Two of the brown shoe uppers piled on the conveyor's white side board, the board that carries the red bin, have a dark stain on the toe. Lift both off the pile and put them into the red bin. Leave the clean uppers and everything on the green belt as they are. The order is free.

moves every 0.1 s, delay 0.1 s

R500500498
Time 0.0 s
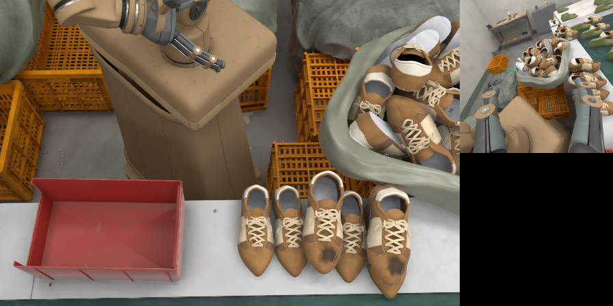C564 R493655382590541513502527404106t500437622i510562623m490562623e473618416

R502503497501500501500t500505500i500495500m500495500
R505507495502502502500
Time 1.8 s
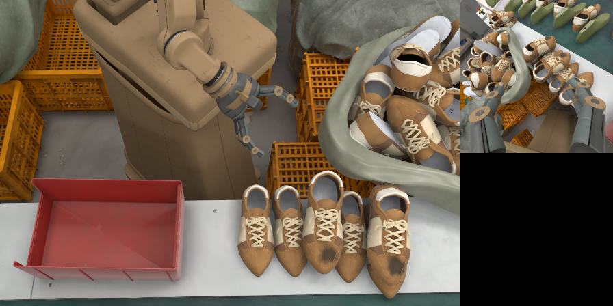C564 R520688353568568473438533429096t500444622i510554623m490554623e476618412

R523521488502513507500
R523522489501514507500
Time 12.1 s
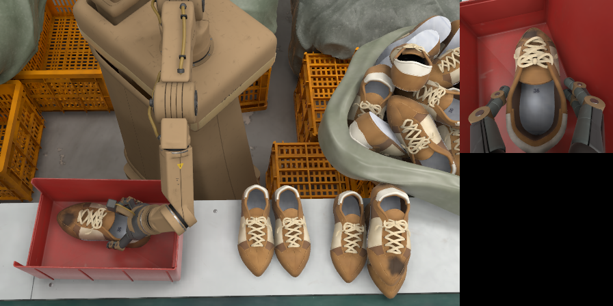C564 R437755330434573516523500597080t500453622i510547624m490547624e475680362

R502487498t500497500i500503500m500503500
R504473496t500492500i500508500m500508500
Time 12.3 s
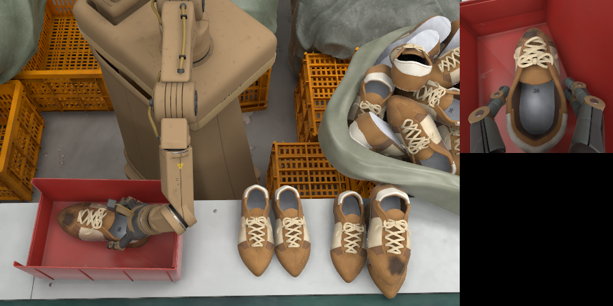C564 R437755330434573516523500597080t500452622i510547624m490547624e475680362

R506461495499499500500t500491500i500511499m500511499
R508454496t500492500
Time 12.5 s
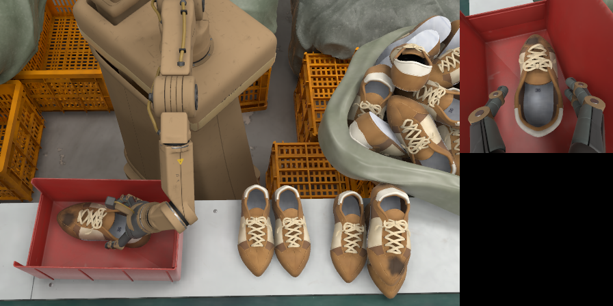C564 R438748329434573515523500597089t500448623i510551624m490551624e476675362

R511451496499499501500t500494500
R515451496499498501500t500497500m500502500
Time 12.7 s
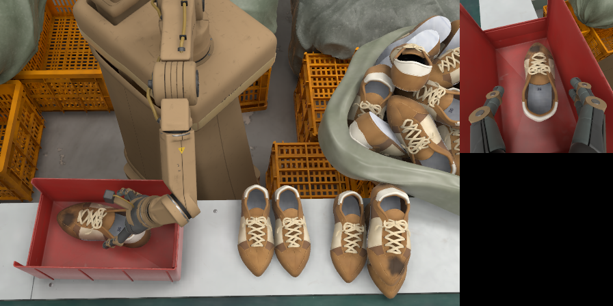C564 R440737328434574514522501598100t500443622i510557623m490557623e477666363

R524456498499497501500i500501500
R532464500500495500500
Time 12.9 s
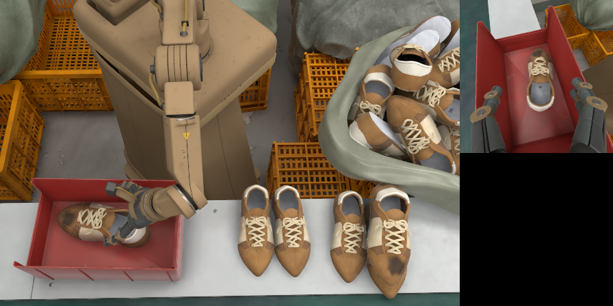C564 R444726327433573512520503598103t500441622i510558623m490558623e479658365

R538475501500490499500
R542484503499485498500
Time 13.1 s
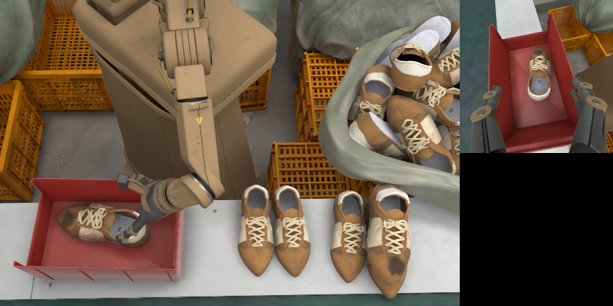C564 R452719327433574508515503599103t500441622i510558623m490558623e482652367

R544492505499483498500
R545498506500483498500
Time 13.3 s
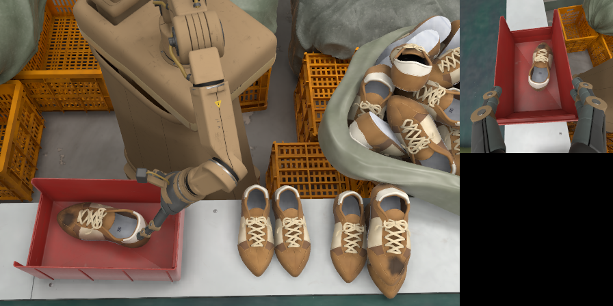C564 R461716328433575498502504600103t500441622i510558623m490558623e487646371

R546501505500484497500
R546502505499484497500
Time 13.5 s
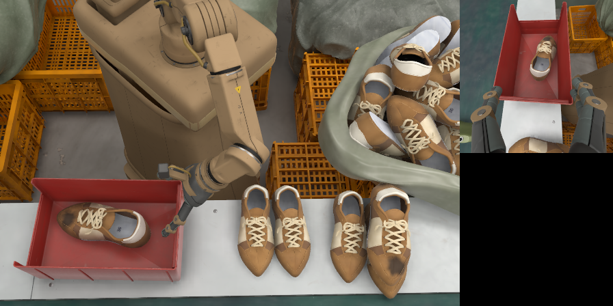C564 R471716329435575490490505599103t500441622i510558623m490558623e491643374

R545502506499483497500
R545501505499482497500
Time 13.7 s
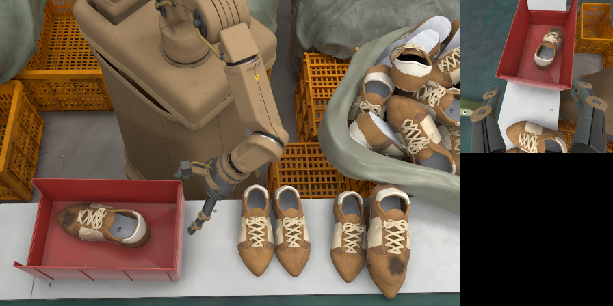C564 R481716330438576481478506597103t500441622i510558623m490558623e496641378

R545502505499483497500
R546502505499483497500
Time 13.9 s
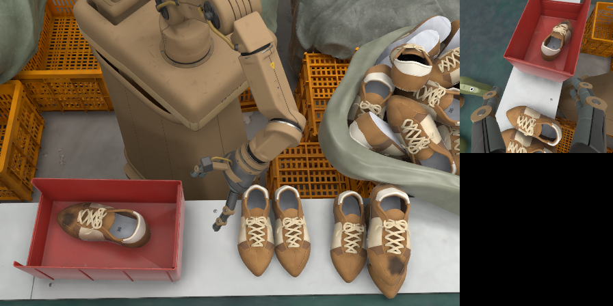C564 R491716331443577472465507593103t500441622i510558623m490558623e500640381

R546502505499482497500
R545502505499482497500
